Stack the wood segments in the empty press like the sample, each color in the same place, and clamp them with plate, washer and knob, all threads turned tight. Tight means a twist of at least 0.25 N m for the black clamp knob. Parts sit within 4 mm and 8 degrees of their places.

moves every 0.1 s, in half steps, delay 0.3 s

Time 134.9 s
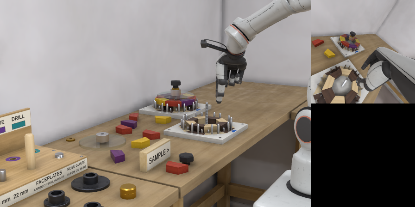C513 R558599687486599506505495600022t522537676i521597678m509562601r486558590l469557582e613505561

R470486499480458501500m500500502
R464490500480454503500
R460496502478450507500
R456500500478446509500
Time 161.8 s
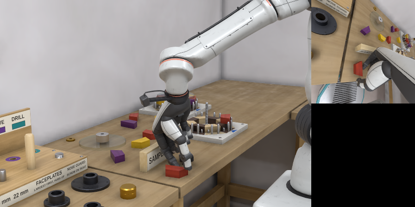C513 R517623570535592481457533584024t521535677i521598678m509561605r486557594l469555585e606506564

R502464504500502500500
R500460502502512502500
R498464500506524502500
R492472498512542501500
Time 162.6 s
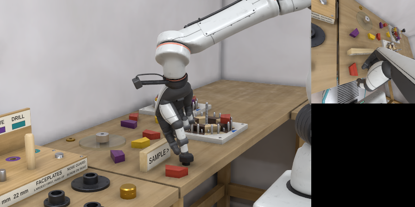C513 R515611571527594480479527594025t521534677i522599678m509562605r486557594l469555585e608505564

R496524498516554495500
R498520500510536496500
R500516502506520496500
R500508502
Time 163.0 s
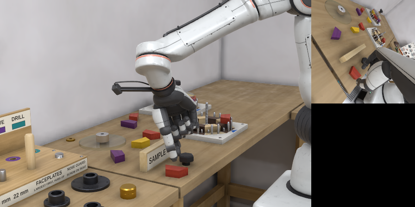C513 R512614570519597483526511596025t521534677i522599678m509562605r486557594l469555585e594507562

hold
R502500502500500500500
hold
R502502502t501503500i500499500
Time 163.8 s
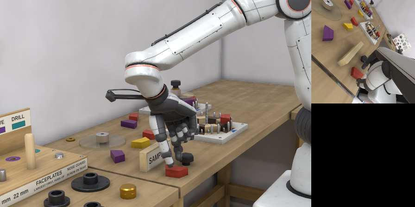C513 R512618570519597485539507592023t521535677i522599678m509561605r486557594l469555585e586509561

R502514502t500504500
Rt500504500i500496500
Rt500501500i500499500
Rt500506498i500493498m500500498r500501498l501501498
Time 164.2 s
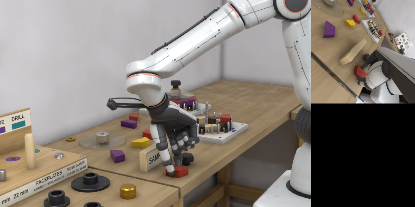C513 R512624570518597484539508592016t522541677i522595678m509561605r486557594l469555585e584510561

Rt500512497i501488497m500500495r500500496l501501496
Rt501514496i502486496r500500496
Rt501514496m500500495r500500496l501501496
Ri502486497m500500496r500500496l501501496
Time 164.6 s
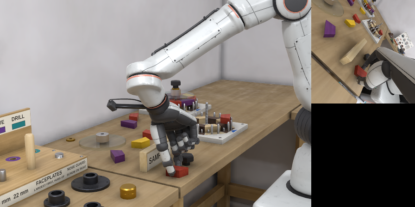C513 R512624570518597484539508592014t522542676i522594678m509561604r486557593l470556584e584510560

R502496502m500500496r500501496
R502486508m500500496r500501496l500501497
R505474518500498500500t501513497m500500496r500501496l500501497
R508460540500488498500m500500496r500501496l500501497
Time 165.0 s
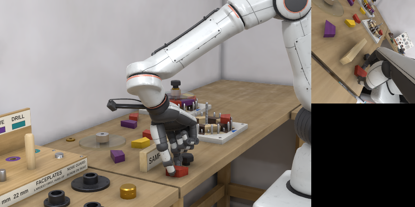C513 R512624570518597484539508592013t521543676i522593678m509562598r486557587l470557578e584510560

R511446564498476496500m500500496r500501496l500501497
R514436583496464494500
R514432595494456492500m500502498r499502498l500501498
R515432601492452492500
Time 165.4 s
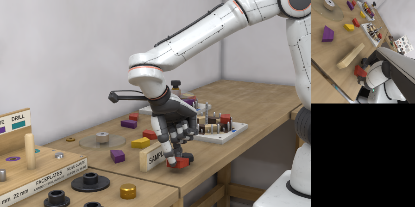C513 R513618576520597485533508594013t521543676i522593678m510562593r486558583l469558575e587509562

R515436605492448492500
R517440605492444492500m500501499r500502499
R517442607490440494500
R519446609492440498500
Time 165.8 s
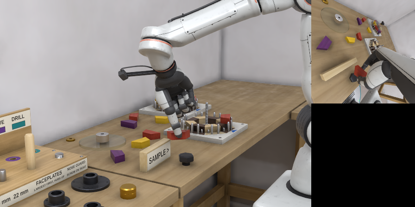C513 R516603597530594487501514599014t521543676i522593678m510563590r486560580l469559573e599506565

R521452609494440504500
R521460607496442508500
R521466607499444512500
R521484601501448514500
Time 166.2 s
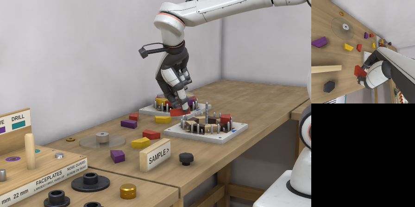C513 R520591621538592494459523588014t521543676i522593678m509564589r486561580l469559572e609505565

R520500595503452516500
R520516589505456516500
R518528581505460514500
R517536571505464512500
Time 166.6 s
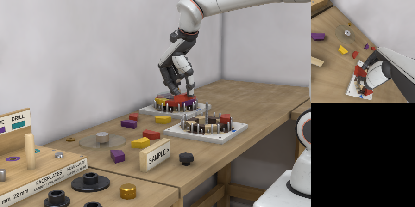C513 R523587644532595505426521563014t521543676i522593678m509564589r486561580l469559572e614505563

R515538567507468512500
R515540567507470512500
R515544565504472510500
R513546561502476508500
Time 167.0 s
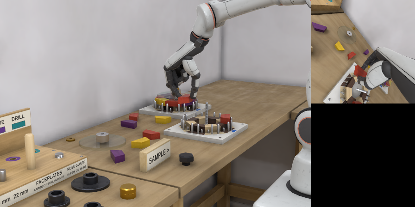C513 R526593662521597515409513539014t521543676i522593678m509564589r486561580l469559572e611505565

R513546555502480504500
R510538540502486502500
R505526524502492502500
R502510510502496502500
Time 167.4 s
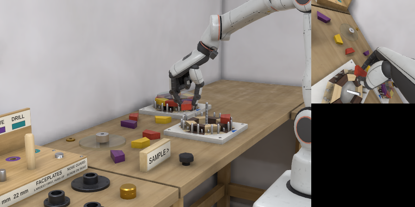C513 R529603676512597520402507520014t521543676i522593678m509564589r486561580l469559572e606506574

R502502502
hold
hold
hold
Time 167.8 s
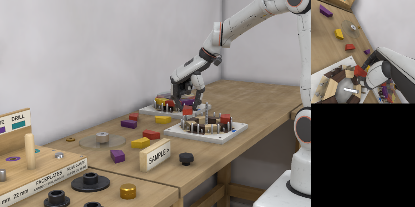C513 R529607681510597522401507514014t521543676i522593678m509564589r486561580l469559572e603507581

R500498498
R500498496
R500498496
hold
R500498498
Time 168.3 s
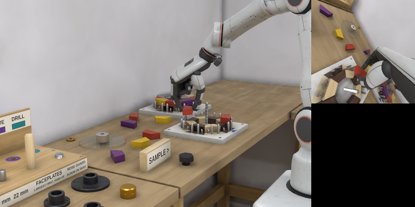C513 R529608681509597522401506514014t521543676i522593678m509564589r486561580l469559572e603507581

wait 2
R502500500500500502500
R502504498502500504500
R502508498504502506500
R504510498504502508500
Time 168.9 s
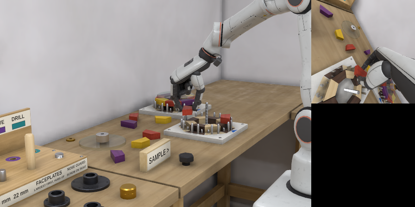C513 R529608680509597522401506514014t521543676i522593678m509564589r486561580l469559572e603507581

R506508498504502506500
R504504498
R502504498
R502504498
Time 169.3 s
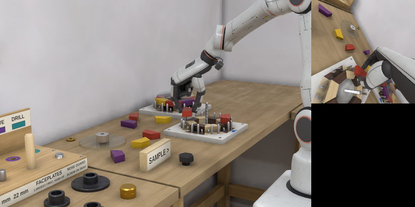C513 R529609680506597524401502516014t521543676i522593678m509564589r486561580l469559572e604507580

R504506498
R502508500
R500510500
R500510500
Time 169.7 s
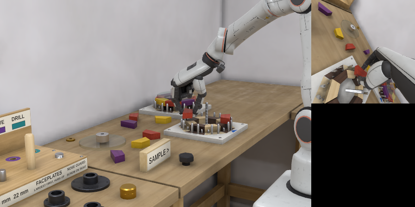C513 R530611680505597525401501516014t521543676i522593678m509564589r486561580l469559572e604507579

R500510498
R500510498
R500506498
Rt502513497
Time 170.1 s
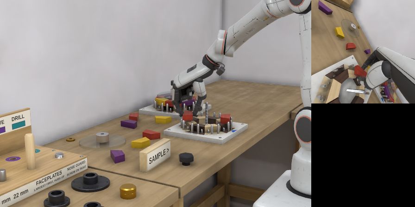C513 R530613680505597525401501516014t521543676i522593678m509564589r486561580l469559572e604507580

hold
R500500500
hold
Rt501507498i501492498
Rt500501500i500499500
